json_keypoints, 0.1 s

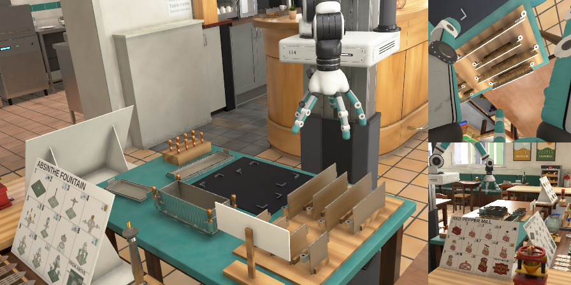R 454 212 1083, 0 0 -100, 0 100 0, 158, tips 0 -90 147, 113 -37 129, 53 73 147, -53 73 147, -113 -37 129. Base. Camera 1495 702 1497, -71 -61 -37, -62 78 -9
{"arm": {"points": [453.8, 212.0, 1203.3, 453.5, 123.2, 1083.1, 453.7, 301.3, 1083.5], "thumb": [0.0, -90.1, 146.6], "index": [112.9, -36.8, 129.1], "middle": [52.8, 72.8, 146.7], "ring": [-52.8, 72.8, 146.7], "little": [-112.9, -36.8, 129.1]}, "base": [0.0, 0.0, 0.000]}

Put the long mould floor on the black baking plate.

{"arm": {"points": [453.9, 213.3, 1202.9, 453.7, 124.4, 1082.9, 453.7, 302.5, 1083.0], "thumb": [0.0, -89.8, 146.7], "index": [113.0, -36.9, 129.2], "little": [-113.0, -36.9, 129.2]}, "base": [-2.1, -17.4, 0.000]}
